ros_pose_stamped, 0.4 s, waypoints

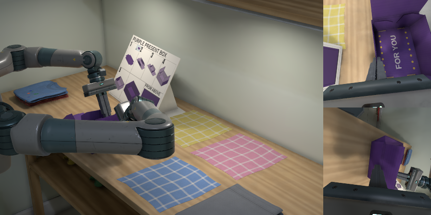R 533 -139 867, 11 74 -66, 9 65 75, 0. L 626 10 839, -7 -41 -91, -99 13 2, 2. Base. Camera -564 -1524 1754, 64 65 -41, 71 -71 -3
right_pose: {position: {x: 0.5329, y: -0.1388, z: 0.8674}, orientation: {x: 0.064, y: 0.908, z: 0.412, w: 0.031}}
right_gripper: {position: 0.0000}
left_pose: {position: {x: 0.6264, y: 0.0097, z: 0.8388}, orientation: {x: 0.645, y: -0.734, z: 0.132, w: 0.167}}
left_gripper: {position: 0.0021}
base: {forward: 0.0000, left: 0.0000, turn_left: 0.000}

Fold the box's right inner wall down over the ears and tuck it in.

right_pose: {position: {x: 0.5274, y: -0.1359, z: 0.8981}, orientation: {x: 0.067, y: 0.908, z: 0.413, w: 0.031}}
left_pose: {position: {x: 0.6278, y: 0.0094, z: 0.8376}, orientation: {x: 0.648, y: -0.731, z: 0.134, w: 0.165}}
left_gripper: {position: 0.0002}
